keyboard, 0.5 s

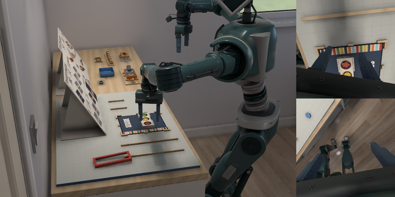R 164 613 1998, 0 100 0, 39 0 92, 110. L -8 787 1549, -1 100 -8, -99 0 12, 60. Base. Camera 871, -1 41 91, 100 2 0

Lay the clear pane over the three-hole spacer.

L> d21 f9 s123 i7 q10
